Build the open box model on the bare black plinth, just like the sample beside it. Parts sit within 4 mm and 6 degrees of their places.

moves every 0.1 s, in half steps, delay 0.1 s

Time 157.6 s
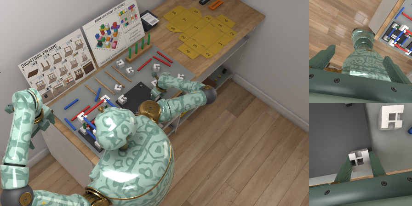C556 R537892519481597517567500574038e595806466 L421767383500600500546500589110e420742317

hold
hold
R500500500500500500516
hold
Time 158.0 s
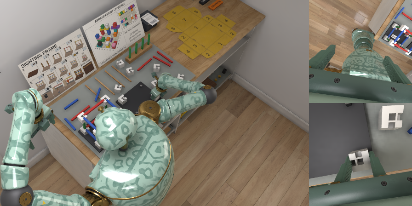C556 R537892519481597517567500574052e595806466 L421767383500600500546500589110e420742317

hold
R500500500
R500496500
R500480500
R501460502
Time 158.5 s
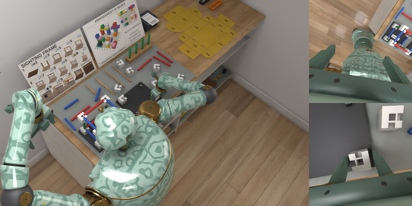C556 R537892519481597517567500574054e595805466 L421767383500600500546500589110e420742317

R503446517494506494503e498472508
R503442536489512490504e485470533
R501464560486514488500e465478563
R501492579483516487500e451490581
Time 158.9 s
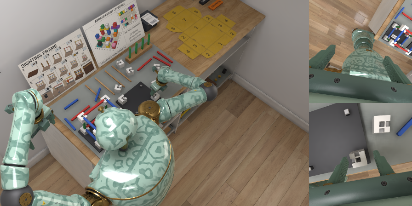C556 R538880525487598513571500570058e591799473 L421767383500600500546500589110e420742317

R501510583483516487500e441502584
R501518579486516488500e439510577
R503528555491512489500
R503532528495508491500
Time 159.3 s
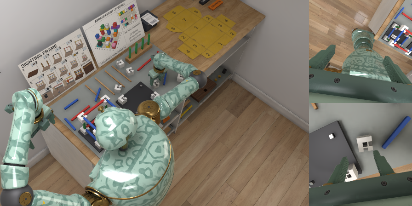C556 R538883542497600502579501561058e579801489 L421767383500600500546500589110e420742317

R502520511497504495500
hold
hold
hold
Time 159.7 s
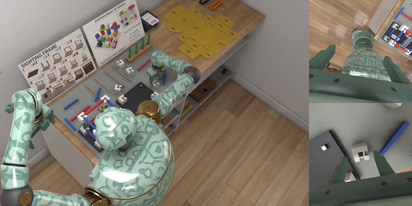C556 R538887545500600499581500559058e576801491 L421767383500600500546500589110e420742317

R500516500
R500534500
R500540500
R502536499
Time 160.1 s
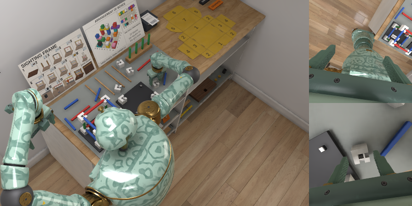C556 R538892545500600499581500559058e574802493 L421767383500600500546500589110e420742317

R502526499
R502514499
hold
hold
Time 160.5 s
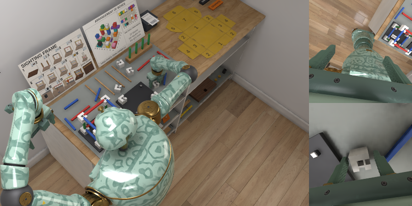C556 R539897544500600499581500559058e572803494 L421767383500600500546500589110e420742317

R500498500501500502460
R500498500501500502460
R500500500500500500460
R500500500500500500490
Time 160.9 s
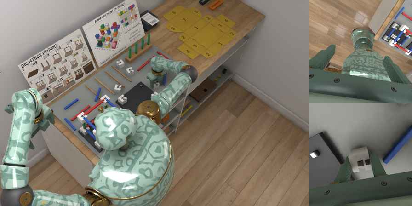C556 R539897545500600500581500559038e573803494 L421767383500600500546500589110e420742317

R500498500500502500490
R500486500500508500490
R499474498500514500500
R496472498500522500500
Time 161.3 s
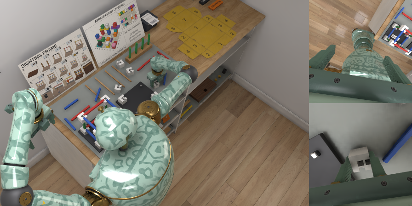C556 R538895545500600500583500556038e574802493 L421767383500600500546500589110e420742317

R492474498500532500500
R489476497500534500500e503500498
R486478497500534500500
R482482494500536500500
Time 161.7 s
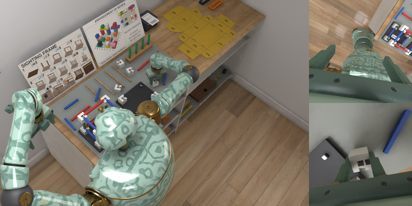C556 R536889544500600500595500531038e575801493 L421767383500600500546500589110e420742317

R480484494500534500500
R478486495500534500500
R478488495498534501500
R475490494498534501500
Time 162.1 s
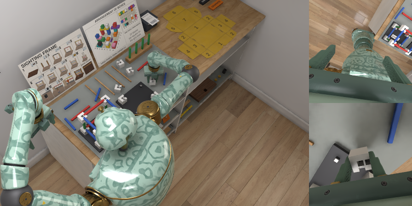C556 R532886543500600500600500508038e574800493 L420767383500600500546500589110e420742317

R475492494500534500500
R475492494500536500500
R477492493500534500500
R475492494500534500500
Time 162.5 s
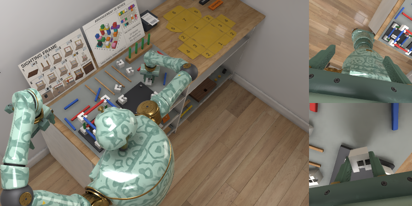C556 R526884542500600500598500481038e572799495 L420767383500600500546500589110e420742317

R475494494500534500500e492508507
R474494492501534502500
R475496494501534502500
R477500493500534500500
